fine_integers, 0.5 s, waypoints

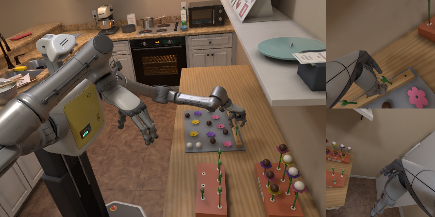R 464 -198 1348, 0 0 -100, 95 -32 0, 104, tips 9 -10 133, 25 112 135, 7 113 135, -11 113 131. L 736 472 906, 0 0 -100, -96 -28 0, 20, tips 14 -25 134, 16 -76 135, 7 -47 80, -11 -43 71. Base. Camera 754 -713 1776, -31 79 -53, 95 30 -11
46432,-19801,134801,25519,18272,9,10370,876,-998,13307,2489,11227,13491,651,11269,13534,-1137,11310,13134,73559,47157,90595,25143,-18798,25,2027,1441,-2514,13382,1648,-7632,13509,698,-4691,8019,-1066,-4338,7088,0,0,0

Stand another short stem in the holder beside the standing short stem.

46420,-19813,134804,25531,18281,22,10370,877,-993,13308,2491,11221,13493,654,11266,13535,-1140,11305,13136,73492,47134,89759,25152,-18796,40,1170,1567,-2969,13380,1662,-6889,13516,708,-4706,7944,-1068,-4372,7049,-4,-2,-2
